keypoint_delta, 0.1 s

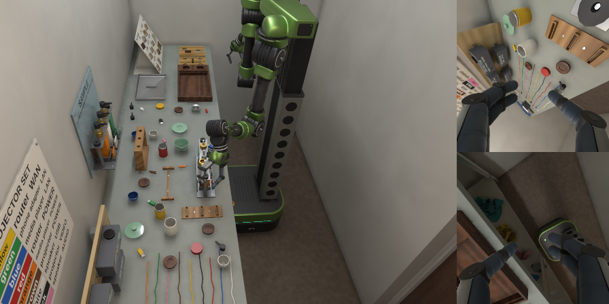R 126 1139 2084, 0 100 0, 95 0 -32, 48, tips 0 -33 145, 12 32 146, -12 32 147. L -13 1079 930, -36 63 -69, 77 62 16, 48, tips 0 33 145, 12 -32 147, -12 -32 147. Base. Camera 1288, 5 69 72, 100 -7 0

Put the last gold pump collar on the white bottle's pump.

R500500500496500501504500498t500499500i500500500m500500500 L488511508471496507514480482t500500500i500500500m500499500 B500500500
